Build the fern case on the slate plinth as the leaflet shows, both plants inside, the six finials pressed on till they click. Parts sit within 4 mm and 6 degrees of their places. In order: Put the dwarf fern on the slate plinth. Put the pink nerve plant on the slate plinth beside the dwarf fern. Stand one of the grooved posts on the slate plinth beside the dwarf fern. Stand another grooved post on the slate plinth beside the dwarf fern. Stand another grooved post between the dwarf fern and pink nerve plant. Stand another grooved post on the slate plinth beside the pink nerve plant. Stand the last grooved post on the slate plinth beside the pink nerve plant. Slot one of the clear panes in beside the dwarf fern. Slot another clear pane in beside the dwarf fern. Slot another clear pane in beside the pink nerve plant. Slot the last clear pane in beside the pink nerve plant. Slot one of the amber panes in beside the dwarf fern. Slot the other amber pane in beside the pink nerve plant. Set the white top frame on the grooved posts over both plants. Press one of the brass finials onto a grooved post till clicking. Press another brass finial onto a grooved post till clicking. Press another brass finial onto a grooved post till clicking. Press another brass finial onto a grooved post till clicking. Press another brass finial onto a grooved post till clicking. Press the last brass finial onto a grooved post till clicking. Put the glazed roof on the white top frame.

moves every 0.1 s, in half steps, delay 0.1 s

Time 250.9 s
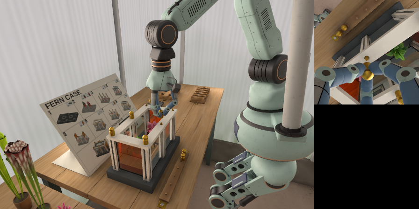C524 R502570387499600500400499505008t500490644i511506645m489507645e569467425

R502524500i457478453
R502522500
R500522500
R500524500
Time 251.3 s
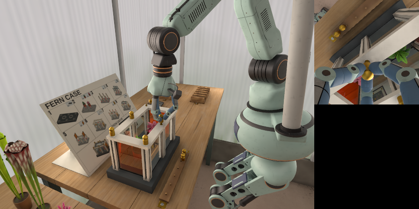C524 R502575387498600501400498505008t500490644i510507645m489507645e568467425

R500524500
R500526500
R500526500i459475453m542475453
hold
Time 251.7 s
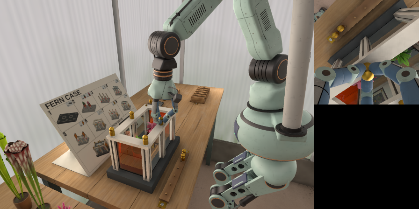C524 R502577387497600501400497505008t500490643i510507644m489507644e567468424

hold
R502518500
R502510500
R500500500
R500494500
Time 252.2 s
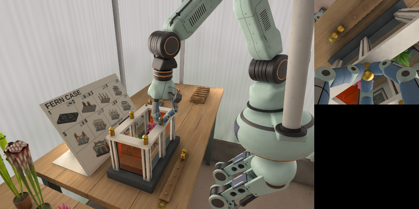C524 R502577387497600501400497506008t500490644i510506644m489507645e567468424

R500494500
R500494500
hold
hold
